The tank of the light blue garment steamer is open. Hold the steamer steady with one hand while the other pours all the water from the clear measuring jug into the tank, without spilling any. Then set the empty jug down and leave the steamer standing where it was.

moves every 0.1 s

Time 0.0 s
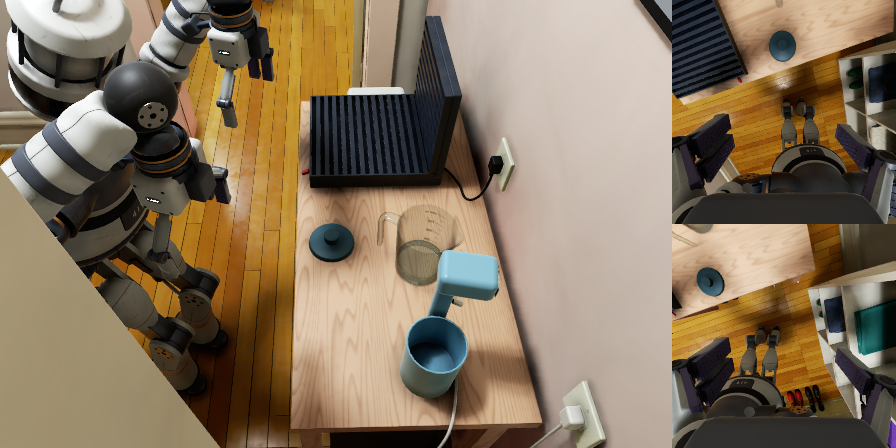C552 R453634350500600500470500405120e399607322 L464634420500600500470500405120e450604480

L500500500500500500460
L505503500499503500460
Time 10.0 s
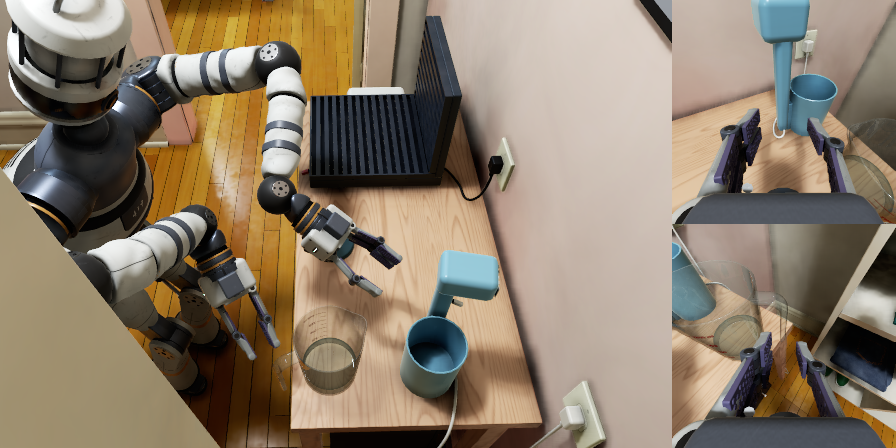C552 R468701339544562435416502445031e423625324 L523686364580542458454499411060e475641455

R505518496497503493500 L534489479498490491500
R503512498498502496500 L522494480498494494500
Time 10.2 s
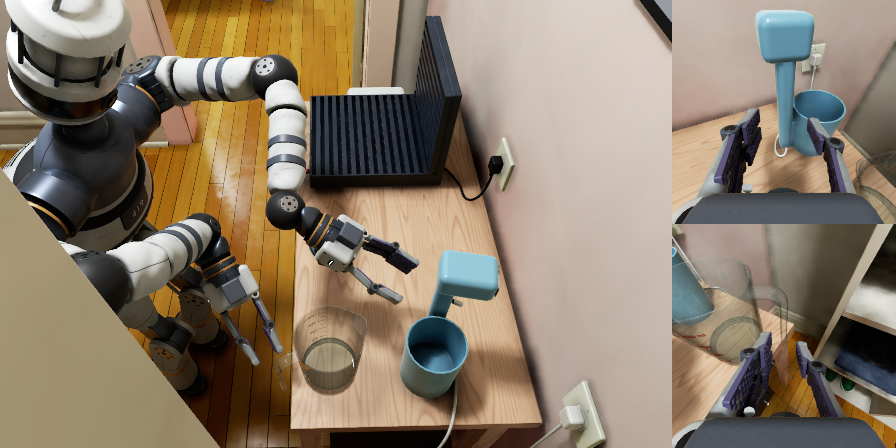C552 R469704338545559433415504447031e426628326 L529684361584538462459500409060e473643447

R502505499499501498500 L512497484
R501502499 L505499491499499498500
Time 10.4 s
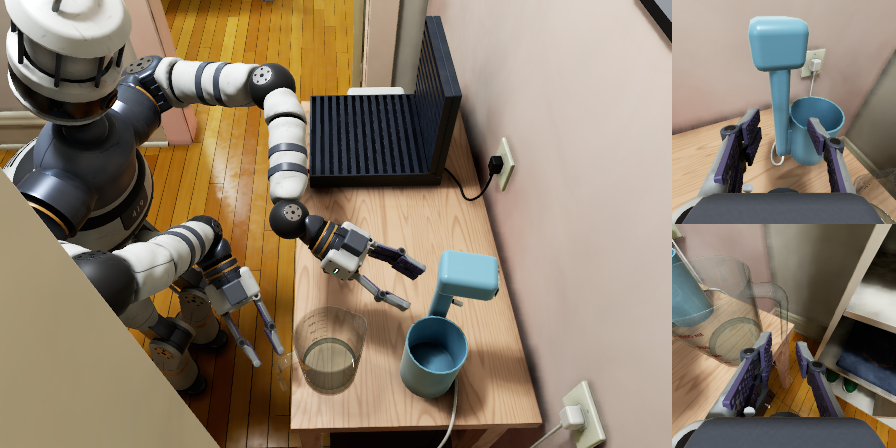C552 R469705338545557432415505448031e428629327 L532684357586536463461500408060e472644443

hold
hold
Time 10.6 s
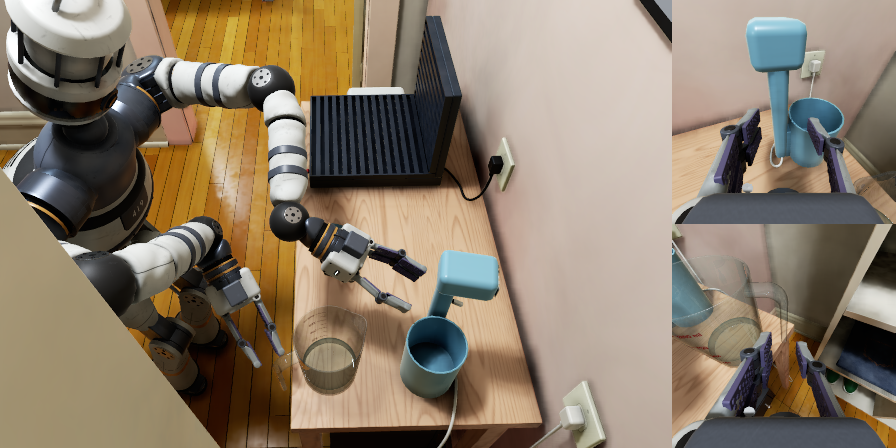C552 R469705338545558432415505447031e428630327 L531684356586535463461500408060e472645442

hold
R503499497500502499500 L506500497500496500500
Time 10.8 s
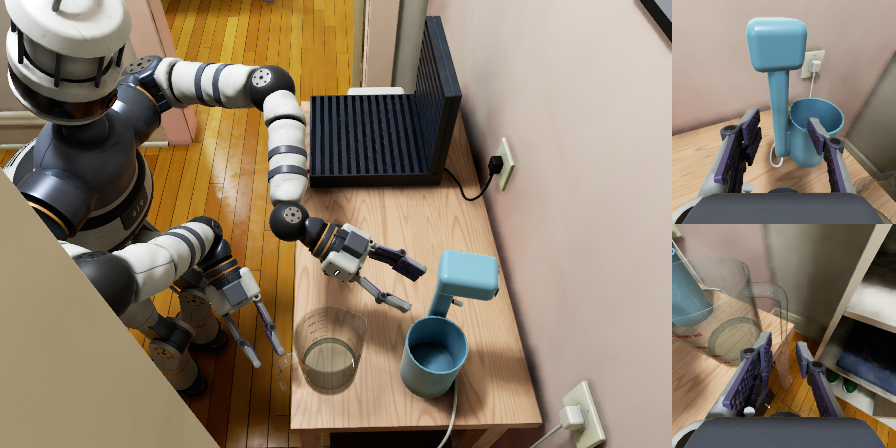C552 R469705338545558432415505448031e428629327 L532684356586535464461500408060e472645442

R507499492499504499500 L512500493500492499500
R510502485498506499500 L519501492500488499500
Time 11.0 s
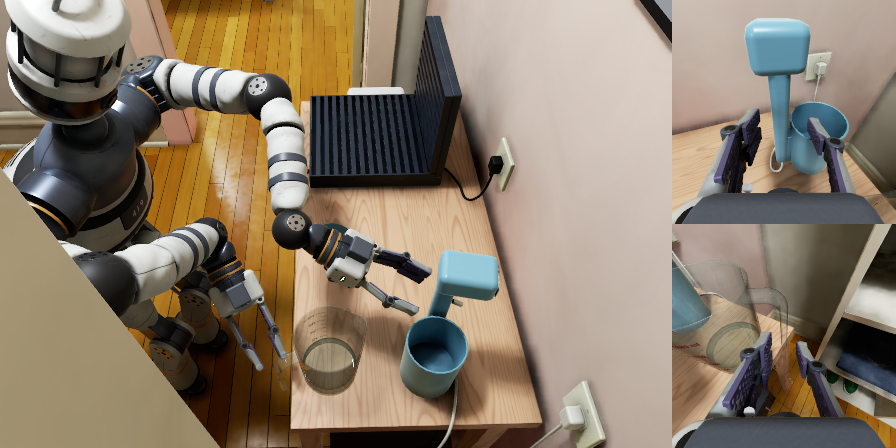C552 R471705335543557430413505451031e428630327 L535684354589534470468500405060e471646437

R512505480498506499500 L524502494500487499500
R512507480498504499500 L524502495500490499500
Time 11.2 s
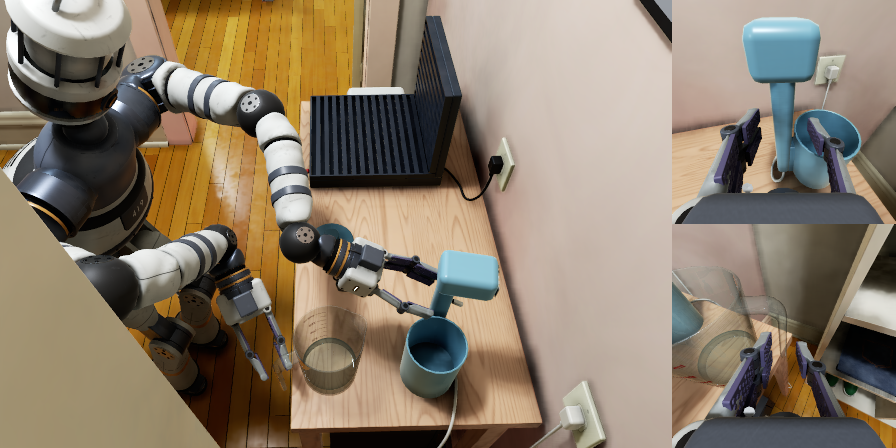C552 R474706331540555427411505455031e428631326 L540684353591534478477500403060e467650430

R511507481 L521503496500494499500
R509506485 L517502497
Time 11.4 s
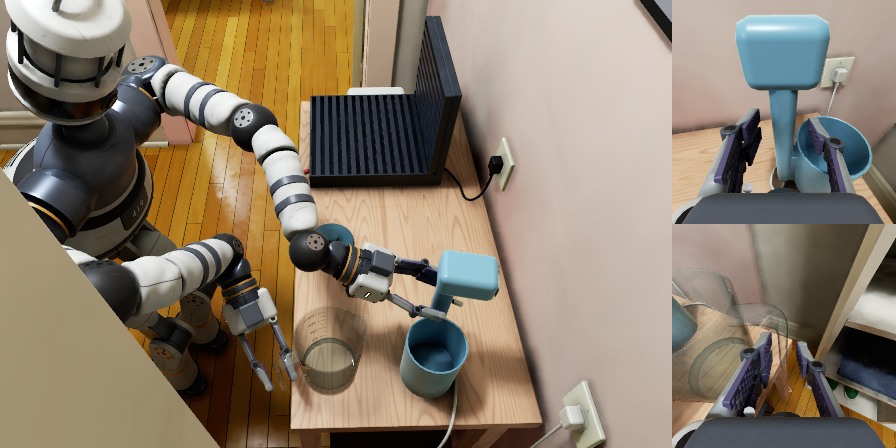C552 R475708328540555426411504455031e428632325 L544685353592534481480500402060e464654425

R507504489 L512502498
R504502494 L507501499
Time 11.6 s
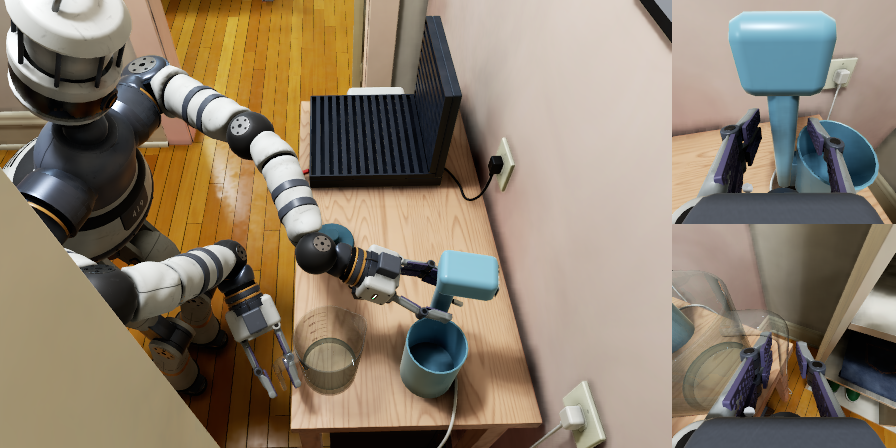C552 R477709325540555426411504455031e428633324 L547685352592534482481500402060e463656422

hold
hold
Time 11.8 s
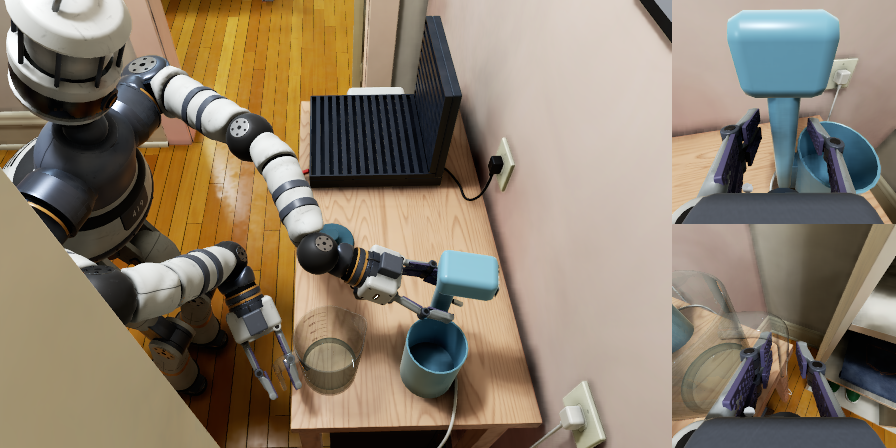C552 R477709325540555426411505455031e427633324 L547685352592533482480500402060e462657422

R500500501500500500469 L500500500500500500460
L500500500500500500460
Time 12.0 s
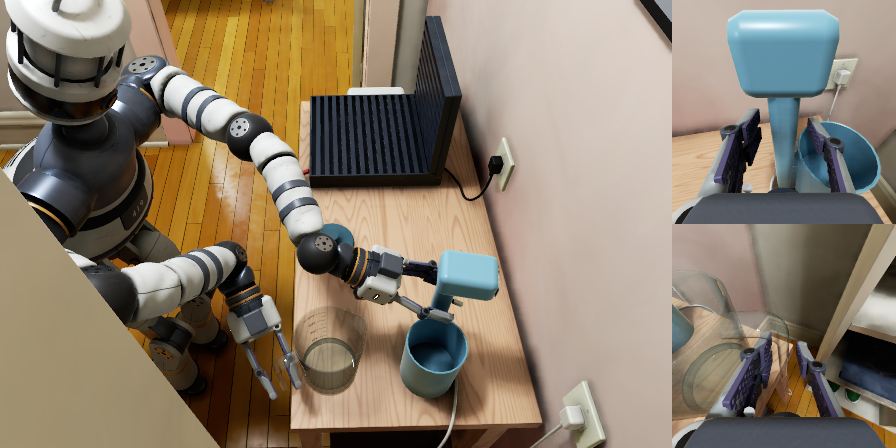C552 R477709325540555426411504455031e427633324 L547685352592533482480500402060e462657422

L500500500500500500460
hold
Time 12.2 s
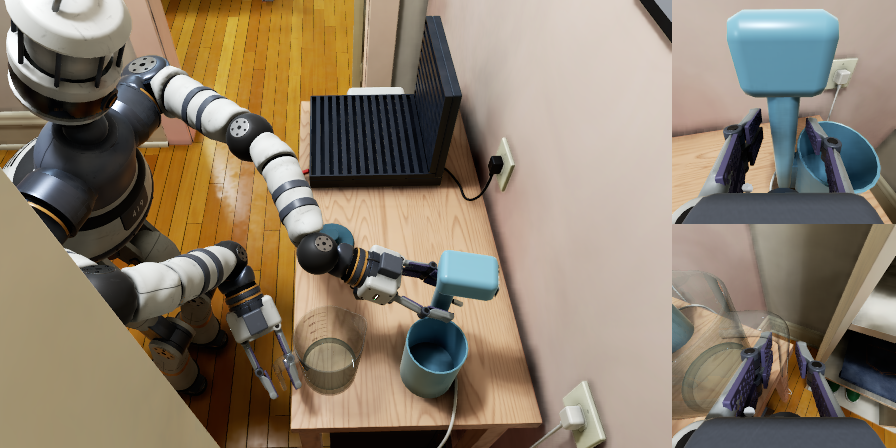C552 R477709325540555426411504455023e428633324 L547685352592533482480500402047e462657422

L500500500500500500460
L500500500500500500464
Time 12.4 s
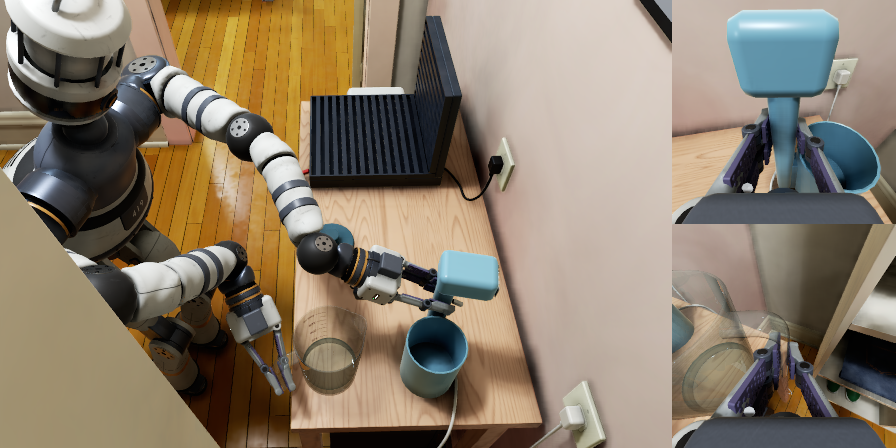C552 R477709325540555426411505455009e428633324 L547685352592533482480500402027e462657422

hold
hold
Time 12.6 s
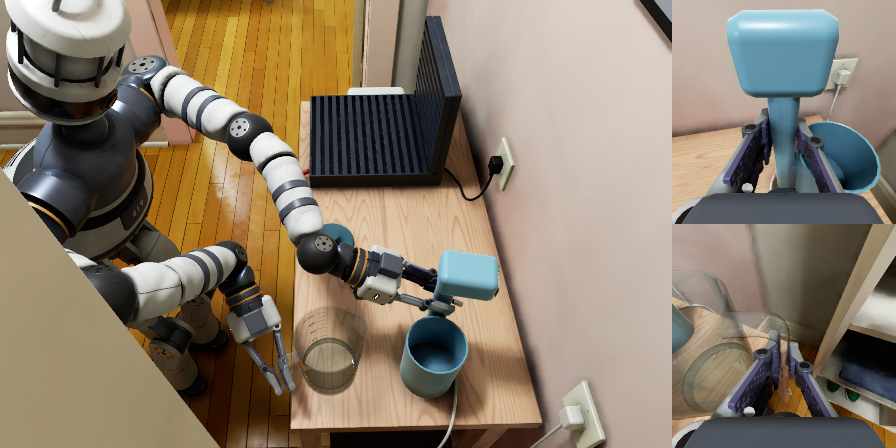C552 R477709325540555426411505455009e428633324 L547685352592533482480500402028e462656422

hold
hold
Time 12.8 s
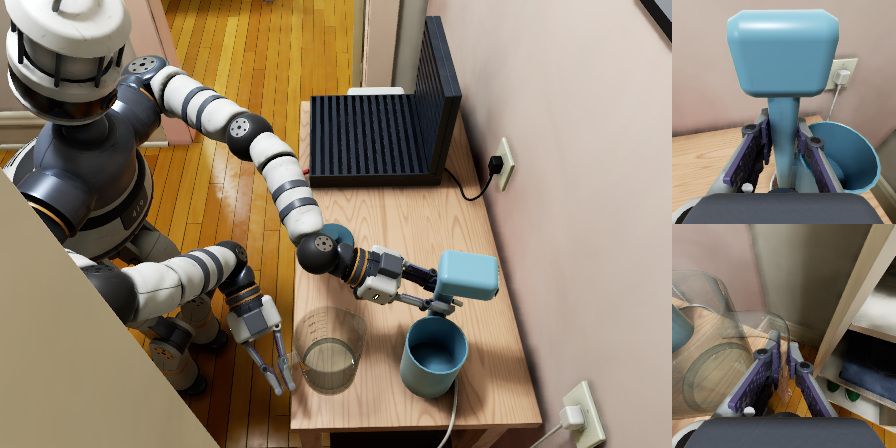C552 R477709325540555426411505455009e428633324 L547685352592533482480500402028e462656422

R501493497
R502487492
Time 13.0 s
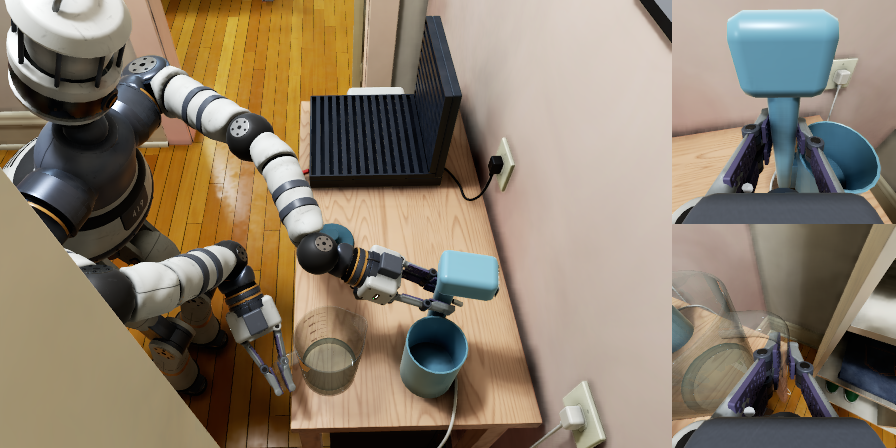C552 R477707324539555426411503455009e427632324 L547685352592533482480500402028e462656422

R505481485e486492487
R508479479500499500500
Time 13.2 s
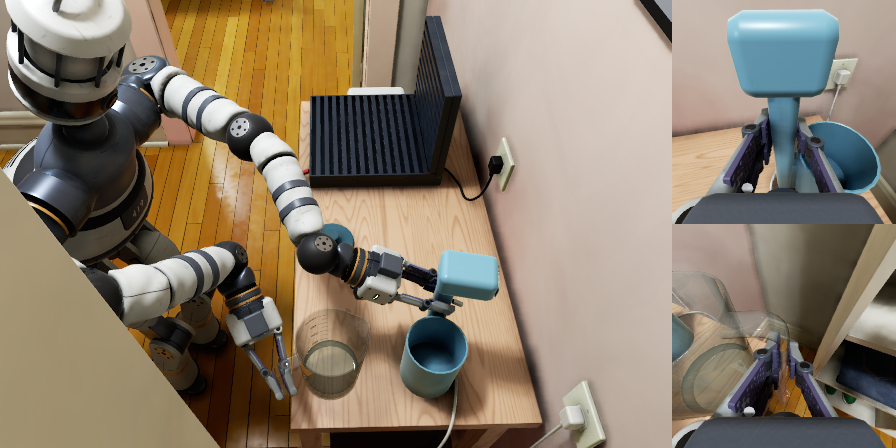C552 R478703320539555426411503455009e424631321 L547685352592533482480500402028e462656422

R511474473497497504500 L498499500500500499500
R512470469494494508500 L496499500499500497500
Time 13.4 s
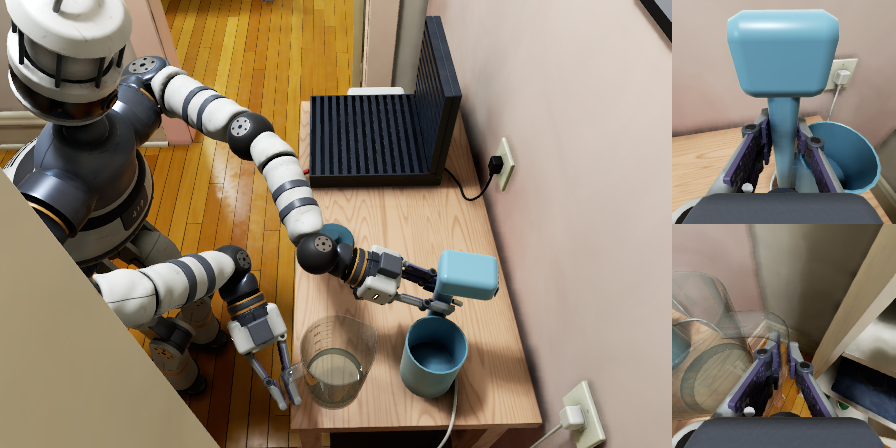C552 R481698314538555426412496452009e420628319 L547685352593533482480500402028e463656422

R514467470492490512500 L491498501499500494500
R516466474490488513500 L488497502499500492500
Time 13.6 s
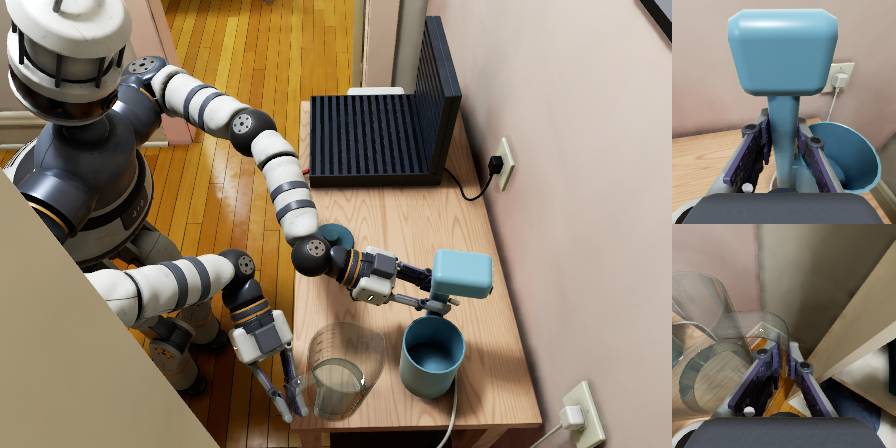C552 R484691308538555426417484446009e416624317 L545685352594527481481500402028e464655423

R519467478489486513500 L486496503499500491500
R521469481489484512500 L485496503499500491500
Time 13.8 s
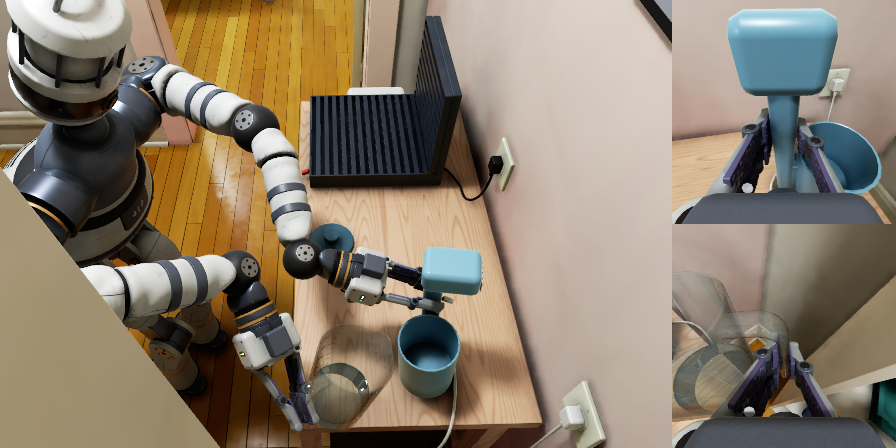C552 R488685303540553426426471440009e414621317 L542684353596520481481499402028e465654425

R522472483488483511500 L485497503499500491500
R522474486488483509500e493496497 L486498503499500491500
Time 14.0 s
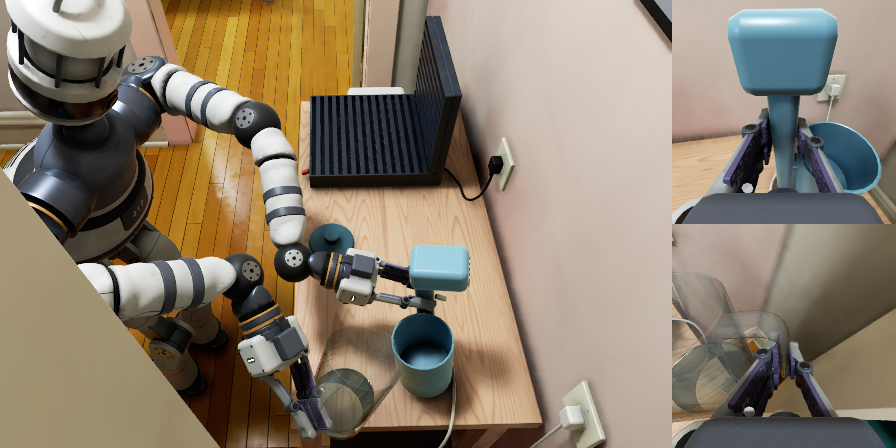C552 R492679299544551426436460434009e412619318 L538684354597513481481499402028e465653426

R523477488488483508500 L487498503499500491500
R524480490489483507500 L488499502500500492500e498497497
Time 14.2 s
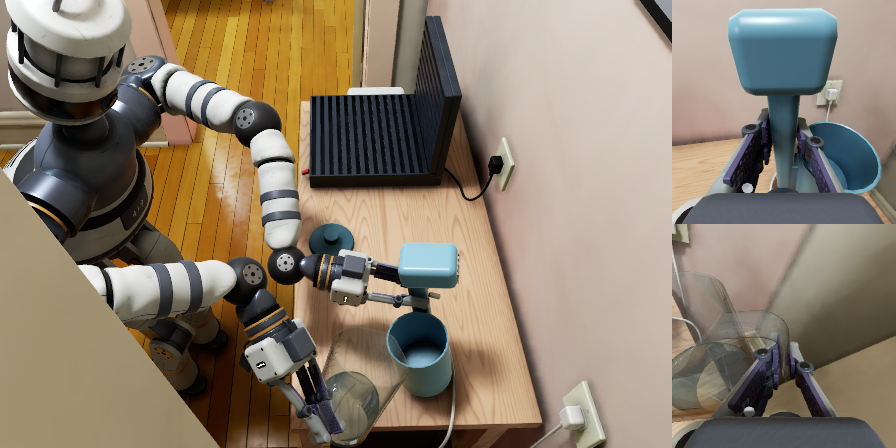C552 R497675297550548428448450431009e411619317 L536684354598507480480499402028e465653426

R522483492489484506500 L490499502500500493500e497497495
R520485494490486505500 L491499502500500494500e497497496
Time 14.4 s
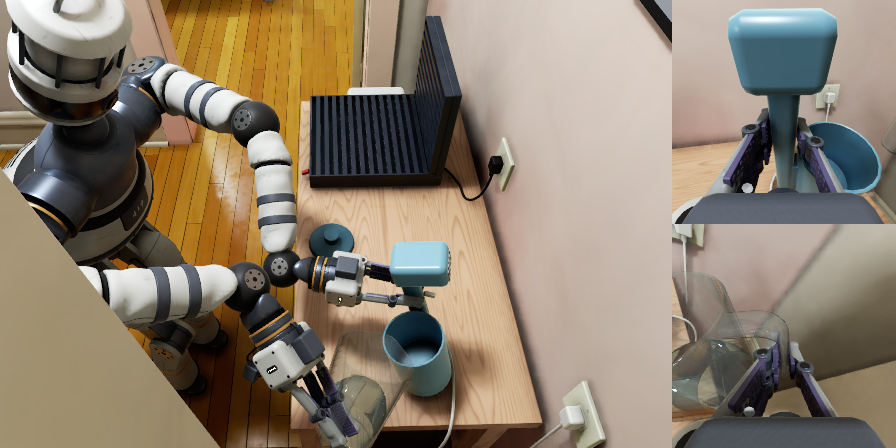C552 R502672295555545430458442430009e411619317 L534684355598502480480499402028e465653425

R518486496490488504500 L493500501501499496500e496498495
R515490498491490504500 L495500501501499498500e496497495
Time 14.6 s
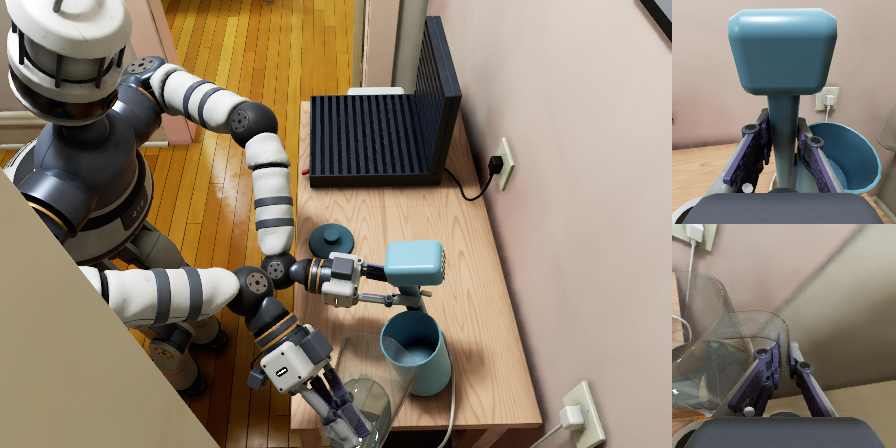C552 R505669294559542431466436431009e411618317 L533684355598499481481499402028e464652425

R512491501492492503500 L497500501501500499500e498497497
R509493503493495503500 L498500501501500499500
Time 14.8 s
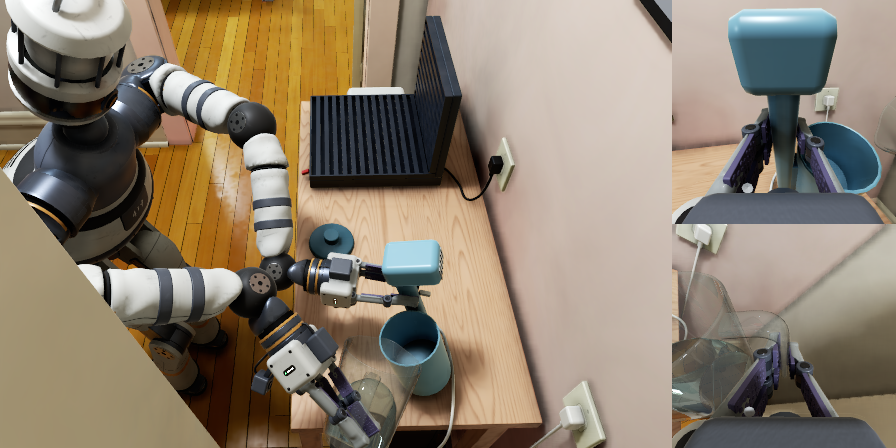C552 R507668294561540432470432433009e412618318 L532684355598498481481499402028e463652424

R506495506494497502500
R504495508495499501500
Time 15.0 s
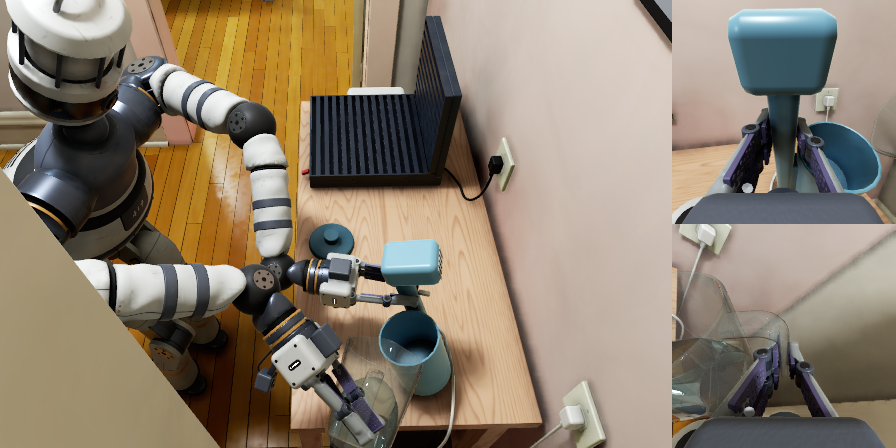C552 R509667295562538431474427437009e413618320 L532684355598498481481499402028e463652424

R502498506
R501499503500500500500
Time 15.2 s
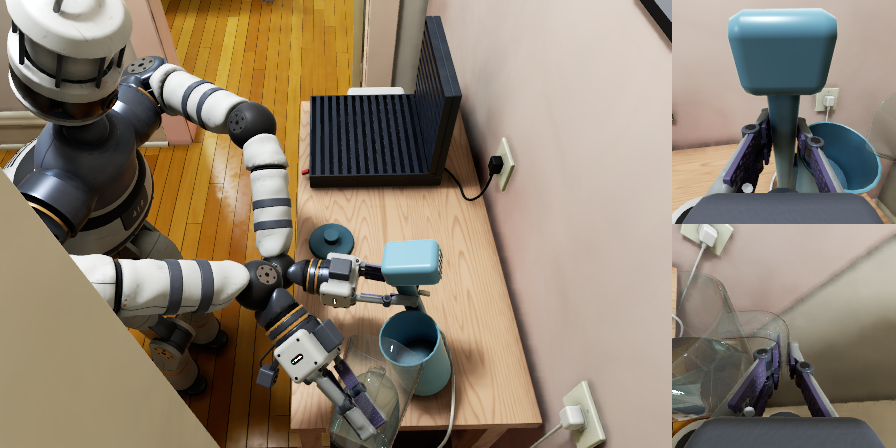C552 R510666296562537430474426438009e414618321 L532684355598498481481499402028e463652424

hold
R499499500
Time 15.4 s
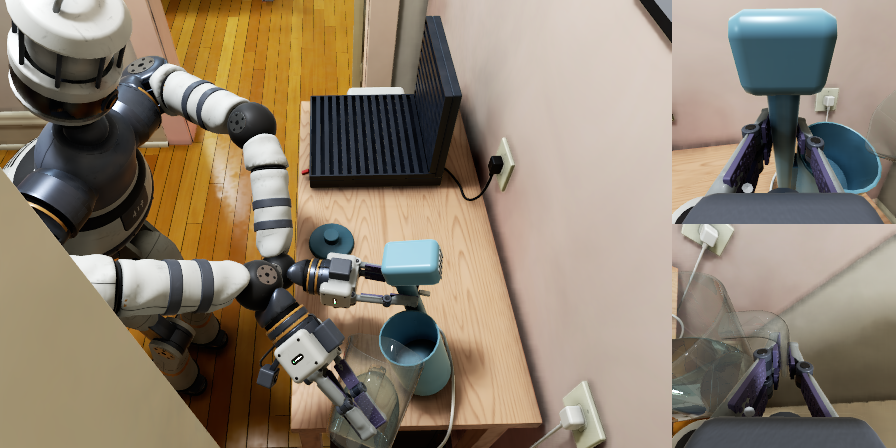C552 R510666296562537431474426438009e414618321 L532684355598498481481499402028e463652424

hold
hold
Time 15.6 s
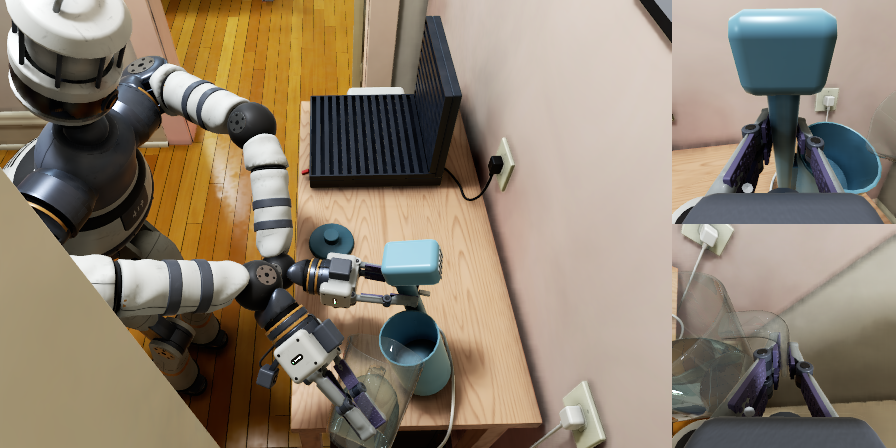C552 R509666296562537431474426438009e414618321 L532684355598498481481499402028e463652424

hold
hold
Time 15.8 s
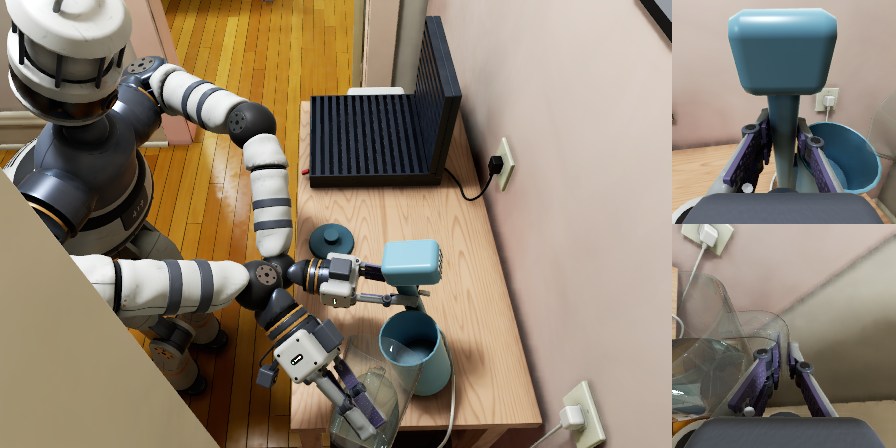C552 R509666296562537431474426438009e414618321 L532684355598498481481499402028e463652424

hold
hold
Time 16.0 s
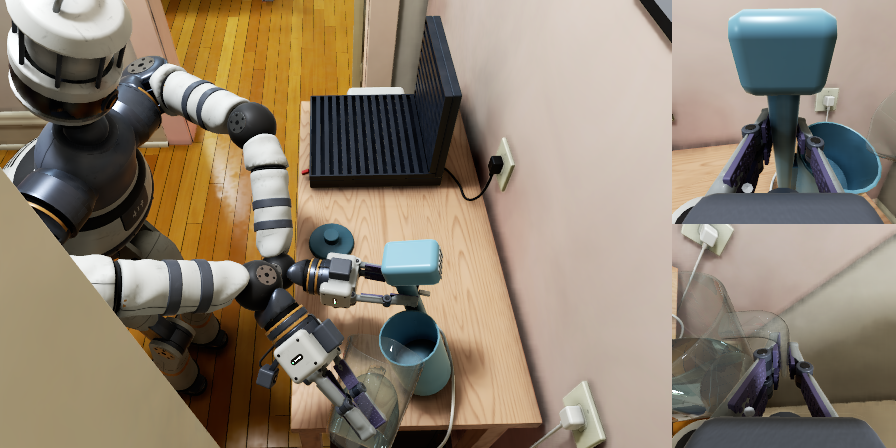C552 R509666296562537431474426438009e414618321 L532684355598498481481499402028e463652424

R501498505497500501500
R502496510492500502500
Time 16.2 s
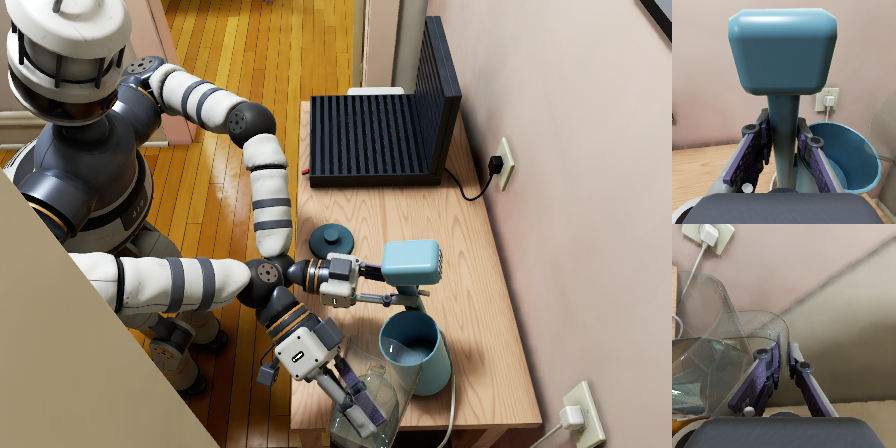C552 R510666297561535429475424440009e414617322 L532684355598498481481499402028e463652424

R502493512490500503500
R503491510490500503500
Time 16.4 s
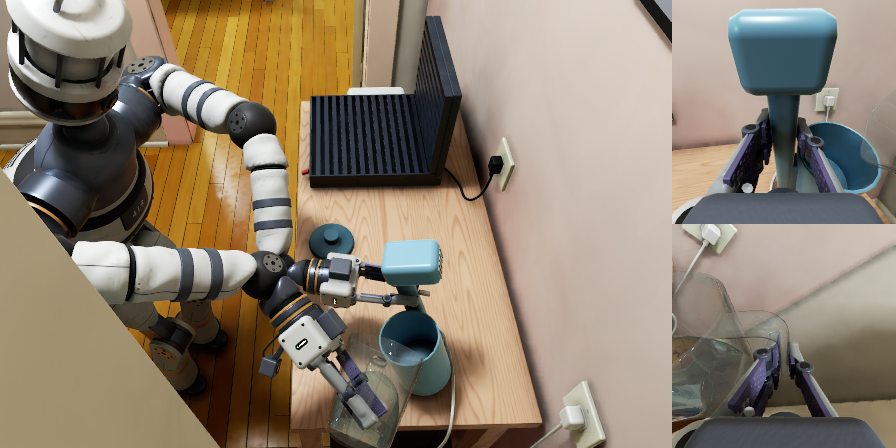C552 R510665299561532427476420445009e417617325 L532684355598498481481499402028e463652424

R503491508492499503500
R502493506494500502500
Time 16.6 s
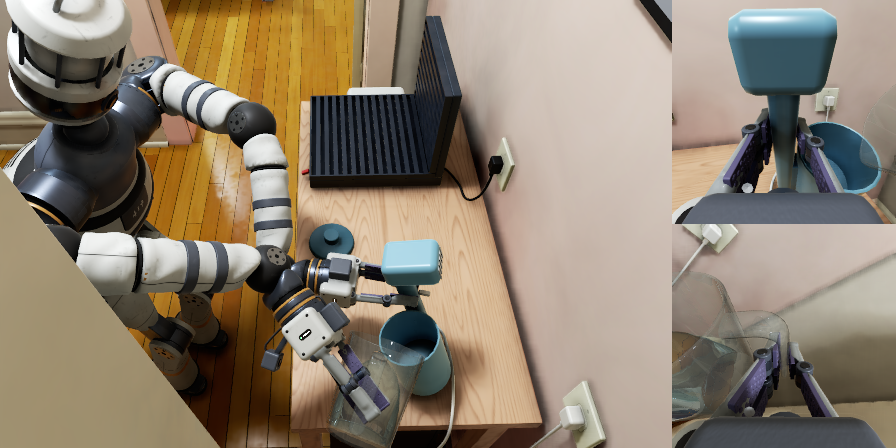C552 R511663301560529425479416450009e418616328 L532684355598498481481499402028e463652424

R501494505495500501500
R501496504496500501500
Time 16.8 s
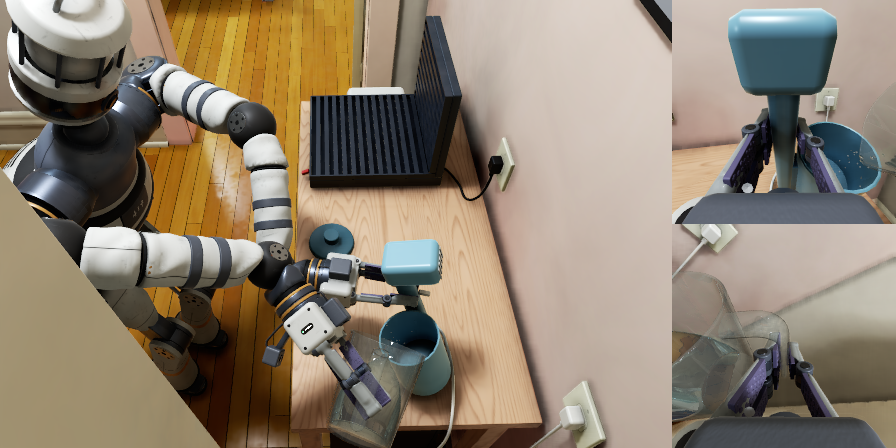C552 R511662302560526424480413454009e419616330 L532684355598498481481499402028e463652424

R501496504497500501500
R501495504497500501500
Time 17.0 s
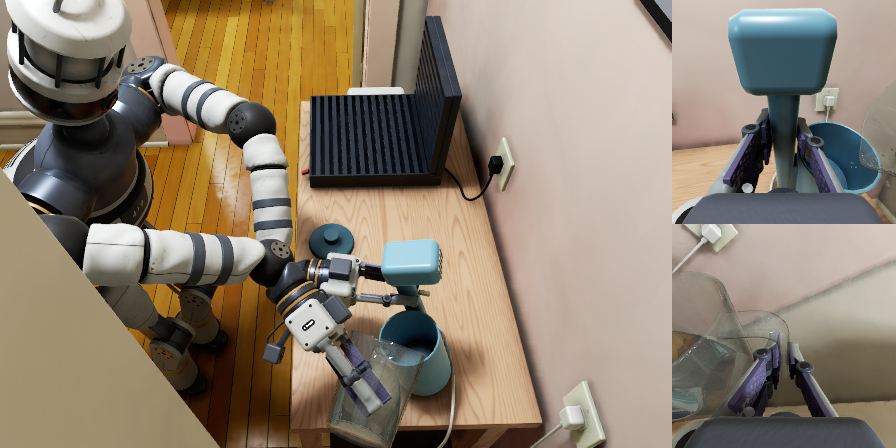C552 R512661302559525423481412456009e420615331 L532684355598498481481499402028e463652424

R501495504497500501500
R501495504497500501500
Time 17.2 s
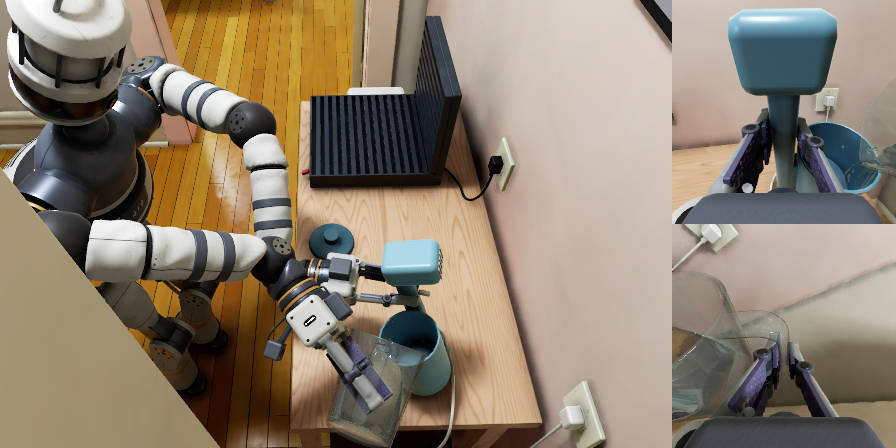C552 R512661303559524423481411458009e420615332 L532684355598498481481499402028e463652424

R502494504497500501500
R502494505496500502500
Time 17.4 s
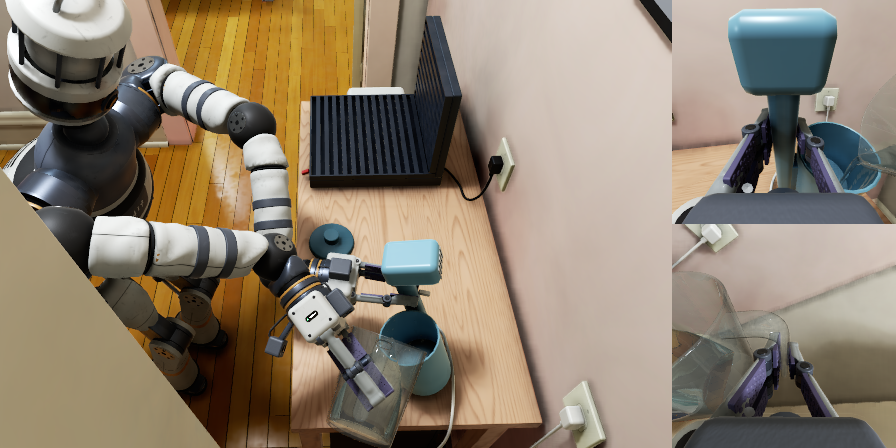C552 R512660304559523422482410460009e421615333 L532684355598498481481499402028e463652424

R502493505496500502500
R502493506495500501500
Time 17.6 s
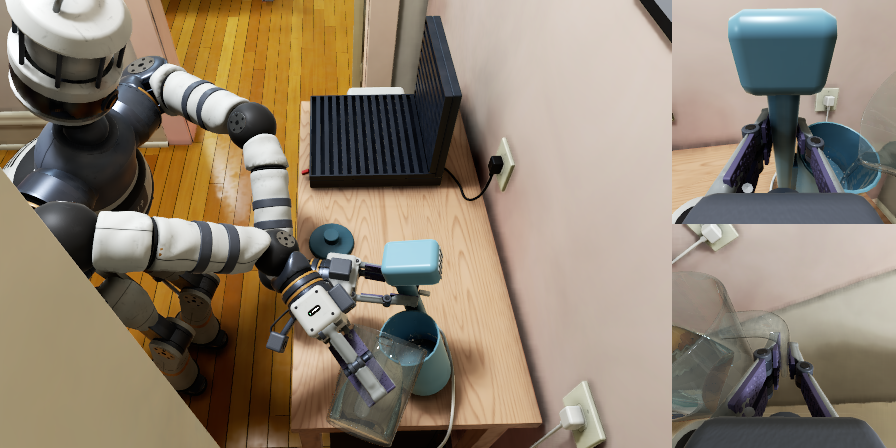C552 R513658305558521421484408464009e421615335 L532684355598498481481499402028e463652424

R502493506495500501500
R502493507494500502500
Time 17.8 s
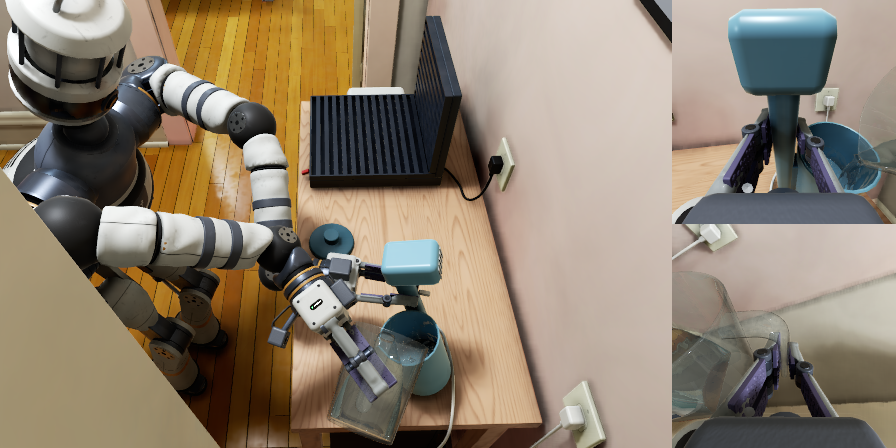C552 R513657306558518421485406468009e422615337 L532684355598498481481499402028e463652424

R502492509494500503500
R503491510493500503500
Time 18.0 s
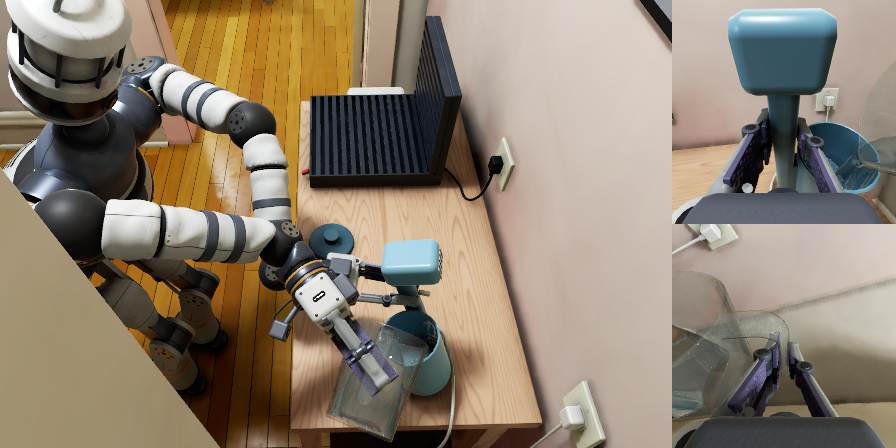C552 R514656308558516420488405472009e423614339 L532684355598498481481499402028e463652424

R504491510493499503500
R504492510492499503500e505502508
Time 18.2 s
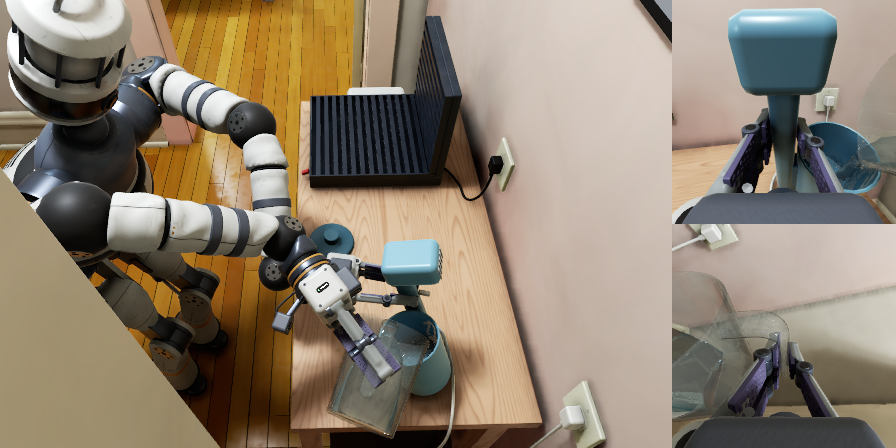C552 R515654310558513419491403478009e424614341 L532684355598498481481499402028e463652424

R504492510492500502500
R504493511493500502500
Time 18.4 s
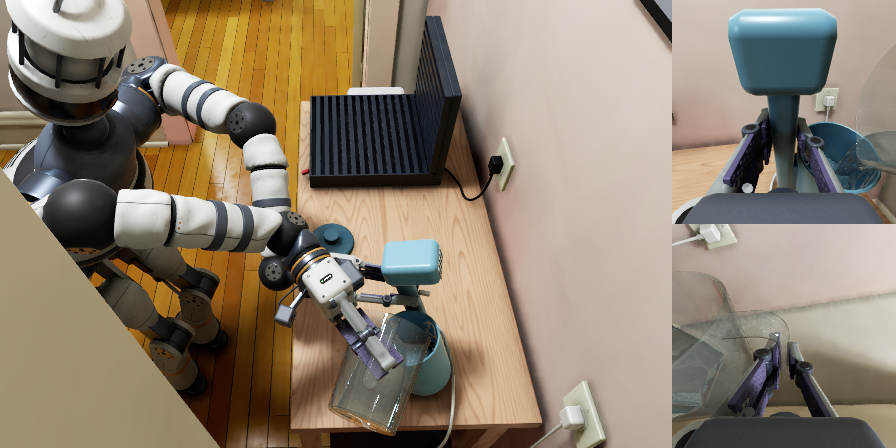C552 R516652312557509419492402484009e425615343 L532684355598498481481499402028e463652424

R504493511493500503500
R503493511492500503500
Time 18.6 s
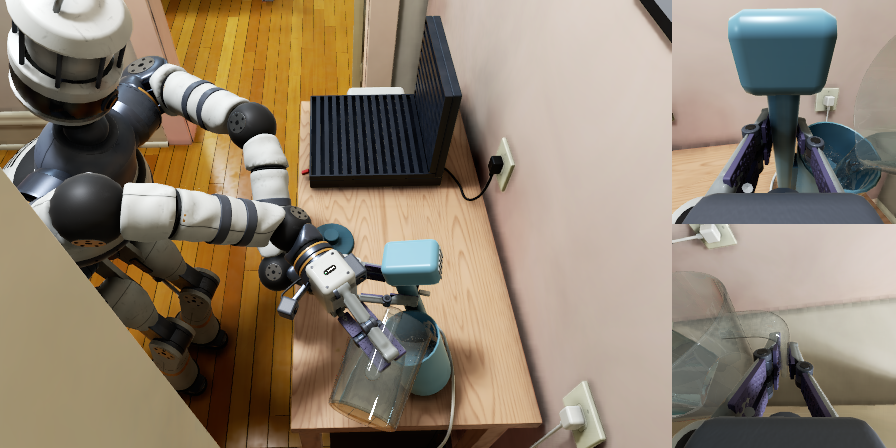C552 R517651315557506418495401489009e426615346 L532684355598498481481499402028e463652424

R504494511492500503500
R504494512492500503500
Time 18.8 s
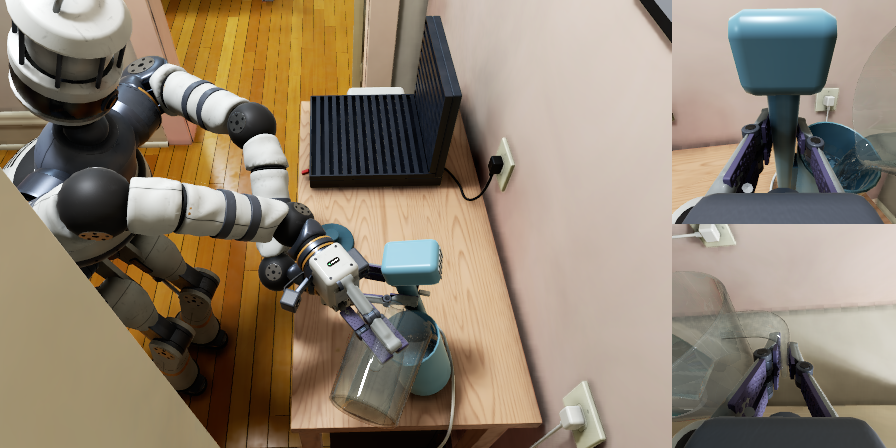C552 R518650317557503418497400494009e428615348 L532684355598498481481499402028e463652424

R504495511493500503500
R504495511493499502500
